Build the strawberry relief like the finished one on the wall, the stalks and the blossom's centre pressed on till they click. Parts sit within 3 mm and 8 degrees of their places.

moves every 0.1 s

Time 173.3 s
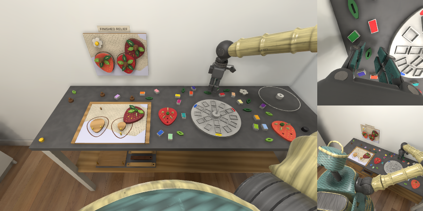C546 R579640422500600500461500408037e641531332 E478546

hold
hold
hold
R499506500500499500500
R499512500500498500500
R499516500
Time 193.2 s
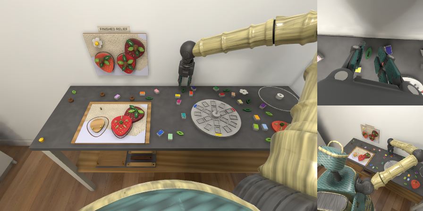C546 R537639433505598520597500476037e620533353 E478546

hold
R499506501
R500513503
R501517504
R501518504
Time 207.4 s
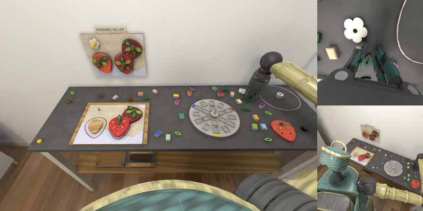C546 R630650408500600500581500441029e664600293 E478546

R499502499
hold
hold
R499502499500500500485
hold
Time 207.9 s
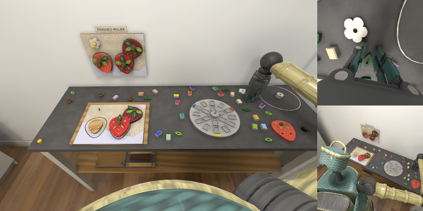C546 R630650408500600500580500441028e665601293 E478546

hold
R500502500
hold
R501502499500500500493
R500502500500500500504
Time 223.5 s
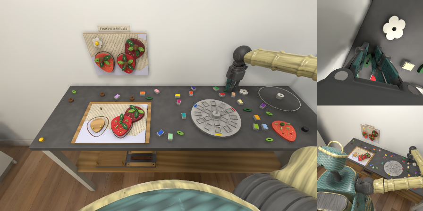C546 R612649431510600502521500402020e657564323 E478546

R501502500
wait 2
R500497500
R499490499
R497479499
R494470498
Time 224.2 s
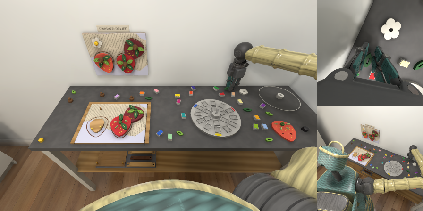C546 R610643430510599503521501402020e656564322 E478546

R490467497500502500500
R485469493500504499500
R473477487500509499500e499496501
R461485481500514500500e497495504
R449493475499519500500e493491509
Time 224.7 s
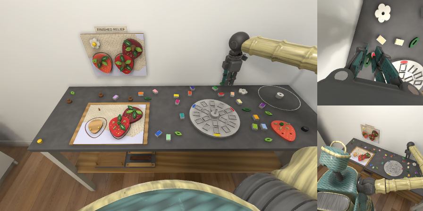C546 R594632423510599501504501400020e652562321 E478546

R441497471499522500500
R438499469500524500500
R436499468500525500500
R436500468500525501500
R437501470500525501500
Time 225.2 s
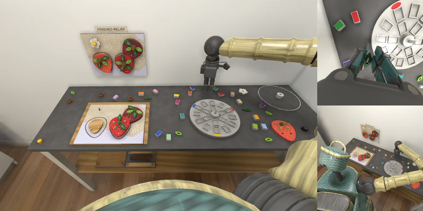C546 R562631406511599497460501409020e645549330 E478546

R438502471500525502500
R440503471499525502500
R442503471499525502500e473482522
R444503472500525502500e469481523
R443503471500525502500e465479523
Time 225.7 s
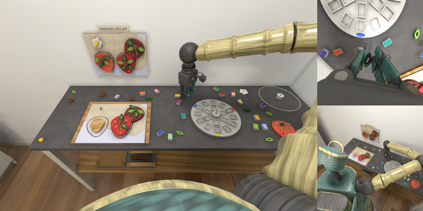C546 R531632391507599493423501437020e631536344 E478546

R438500470500525501500e460476524
R435499469500525501500e454477525
R435499469500525501500
R438500470500525502500
R439501470500526502500
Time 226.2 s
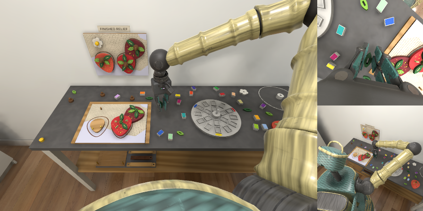C546 R498632374503599490402501479020e605523358 E478546

R438500470500526501500
R436499470500525501500
R436500470500525502500e438483512
R437501470500525502500e437485508
R439503472500524501500
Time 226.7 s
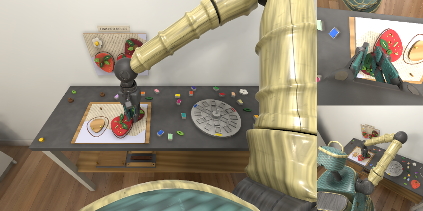C546 R464632358498600491403501525020e571511365 E478546

R443505474500522501500
R453509478500519502500
R464512483500515502500
R478509491500509502500
R488505497500504501500
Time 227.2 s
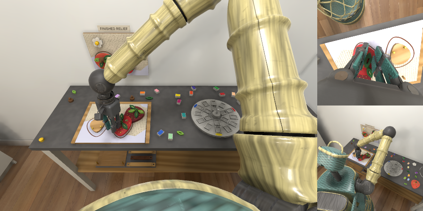C546 R445636348495600491414500550020e545506364 E478546

hold
R499500500
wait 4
R500500500
hold
R500500500
hold
hold
hold
R499499500
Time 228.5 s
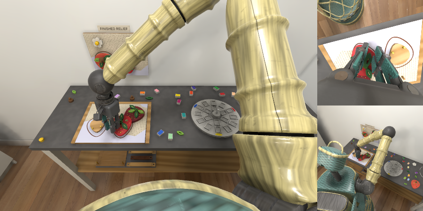C546 R445636349495599491414500551020e543507364 E478546

R498499500
R499499500
hold
hold
hold
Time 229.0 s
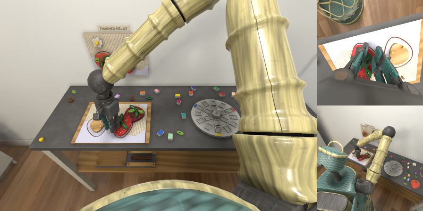C546 R444636349495599491414500551020e543506364 E478546

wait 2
R499502499
R499504499500499500500
R500505500
R500505500
R500504500
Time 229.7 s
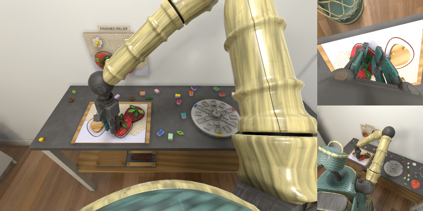C546 R444638349495599491413500550020e542507365 E478546

R500504500
R500504500
R500504499
R500504499
R500504500
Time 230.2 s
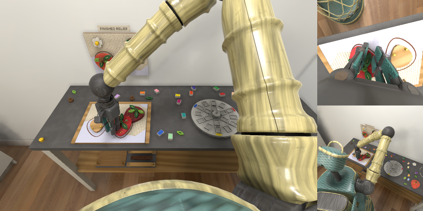C546 R444640348495599491413500550020e541508365 E478546

R500503500
hold
hold
R500500500500500500510
R500500500500500500505
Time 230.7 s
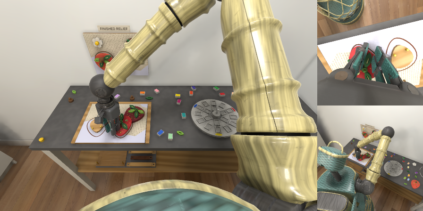C546 R444641349495600491413500550023e541509366 E478546

hold
hold
R500498500
R500493500
R500486500
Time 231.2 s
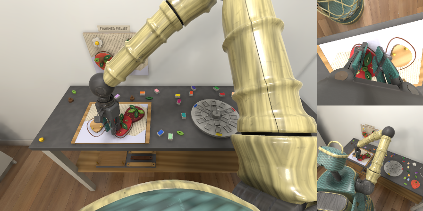C546 R444639349495600491413500550025e541508365 E478546

R500479501
R504480503500499500540
R511487505500498500540
R524495510500496500540
R540498517500492499531
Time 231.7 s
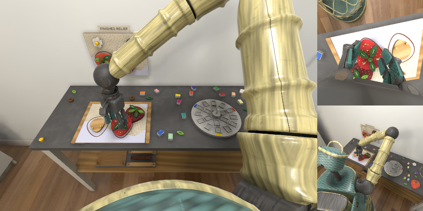C546 R452632352495600491411500546064e551505364 E478546

R552499522500490499500
R559500524501489500500
R562500524501488499500e567514494
R562500524501488499500
R561500526501488499500
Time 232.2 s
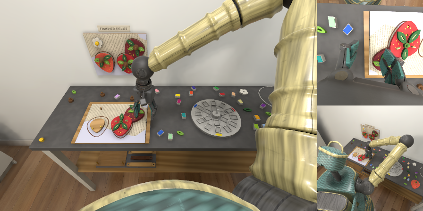C546 R484632365497600492403499525068e586512361 E478546

R561500526501488499500
R562500525501488499500
R563500525501488499500
R563500525502488499500e557526474
R562500526502488498500e554527473
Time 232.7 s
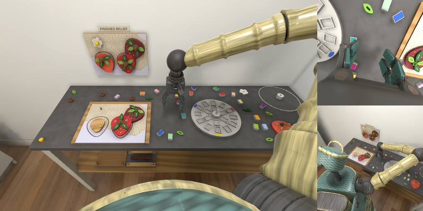C546 R515632378498600493400499505068e620524348 E478546

R561499526501488498500e549528472
R561499526501488499500
R561500526501488499500
R562500526501488499500
R561500526502488499500
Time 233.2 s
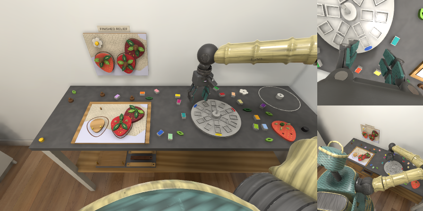C546 R552632393499600495402498480068e646543331 E478546

R562499526502488499500
R562499526501488499500
R562500527501488499500
R561499527502488499500e519548478
R562499526502489499500e514545481
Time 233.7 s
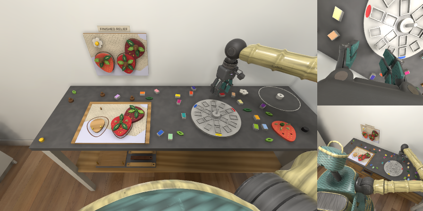C546 R582632406499600497408498460068e661568316 E478546

R562500525501489499500e509532485
R560499524501489499500
R555498523501490499500
R550498521502490498500
R543497518502491498500
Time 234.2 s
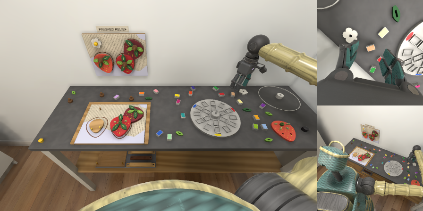C546 R615633419499600499419499441068e662581309 E478546

R537497515501493499500
R528499513501494499500
R520503510501495499500
R513509507501497499500
R508513504501498499500
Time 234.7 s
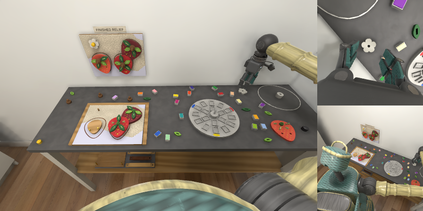C546 R625637423499600500425499434068e659581307 E478546

R504512501
R500507500500499499500
R498502499
hold
hold
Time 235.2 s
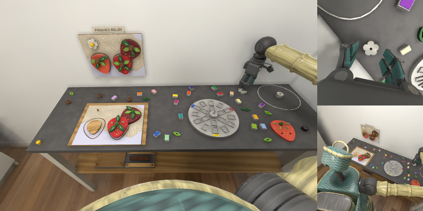C546 R625640423500600500426500433068e657581307 E478546

R498500498
hold
hold
hold
hold
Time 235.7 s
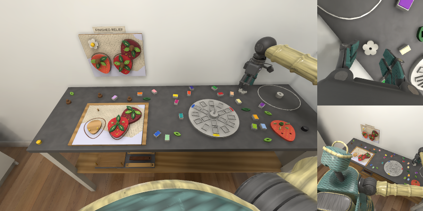C546 R625640424500600500426500433068e658581307 E478546

hold
hold
R499502498
hold
R500501499
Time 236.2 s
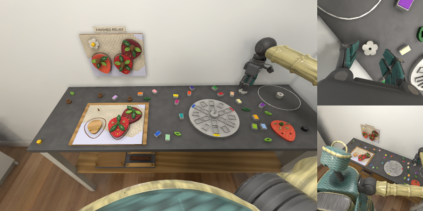C546 R626640424500600500426500433068e659581307 E478546

hold
hold
R499495499
R499488499
R499479499
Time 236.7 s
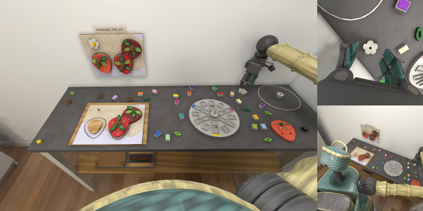C546 R627637424500600500426500433068e659581307 E478546

R498473499500500500492
R498470499
R498472499
R498481499
R498490499
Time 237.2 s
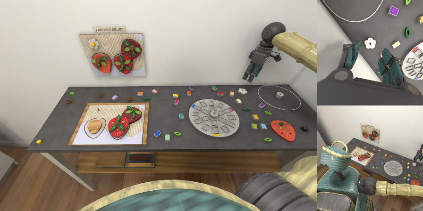C546 R626624424500600500426500433060e658579308 E478546

R499496499
R499499499
hold
hold
hold
B500500495
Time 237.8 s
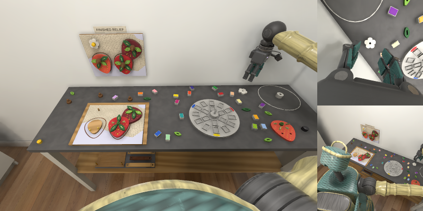C546 R627623424500600500426500433060e659579308 E478546

B500500481
R501500498 B500500463
R502500497 B500500450
R502501498 B500500445
R502502500 B500500449
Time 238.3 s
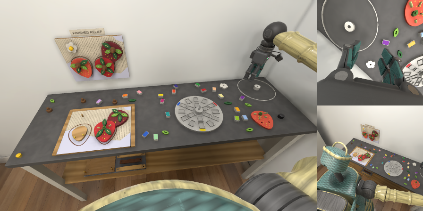C546 R628622424500600500426500433060e663579306 E478546

R501502500 B500500461
R498501500 B500500480
hold
R494499501
R494497499
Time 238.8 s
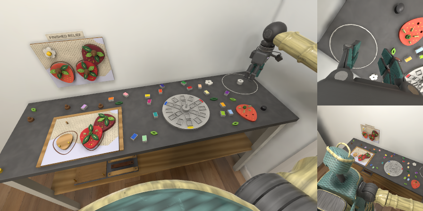C547 R626624423499600500426499433060e658579307 E478546

hold
hold
hold
hold
hold
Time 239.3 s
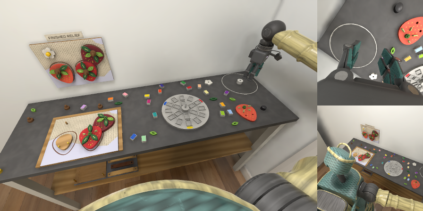C547 R624623423500600500426500433060e657579307 E478546

hold
R500500499
E511500
R500501499 E532500
E552500
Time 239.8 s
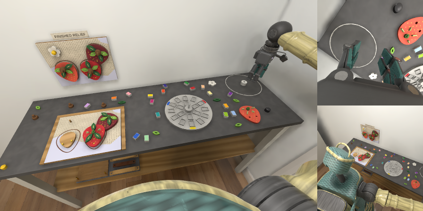C546 R634623417500600500423500436060e661579301 E481546

E556500
E540500
hold
hold
hold
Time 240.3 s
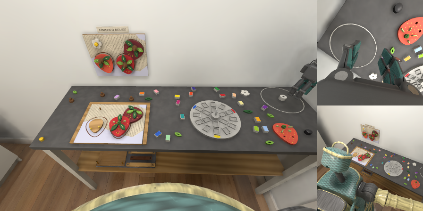C546 R669623387500600500412500453060e673579267 E492546

hold
hold
hold
R497500499
R494500498
R487500496500499500500
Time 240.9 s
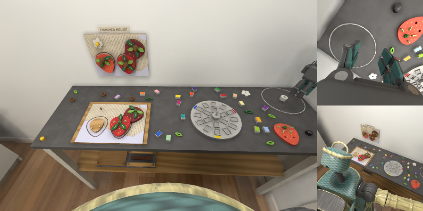C546 R669623386500600500412500453060e673580266 E492546

R479500494500497500475
R467500491500496499500e501507495
R456500488500495500500e502507492
R446500484500493500500e501507494
R440501483500493500500
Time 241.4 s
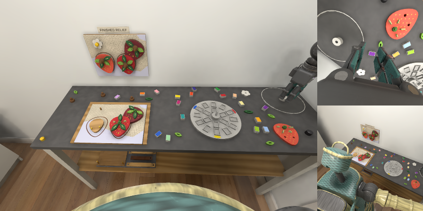C546 R649623380501600500416501446035e673582264 E492546

R436500483500493500500
R435500482500492501500
R434500482499492501500
R436501483499492501500
R436501483500492501500
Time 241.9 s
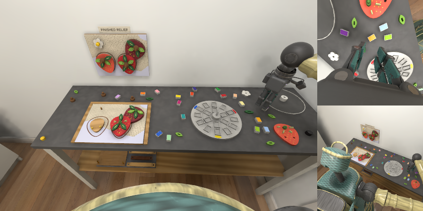C546 R619623372502600500424501435035e674576268 E492546

R438502482500492501500
R439501483499493502500
R440502484499493502500
R440503483500492502500
R442503482500492502500
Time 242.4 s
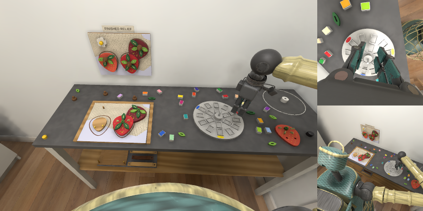C546 R586623362502600501435502424035e675559281 E492546

R439501483500492501500
R435500483500492501500
R434505482500492501500
R434511482499493501500
R438521483499493501500
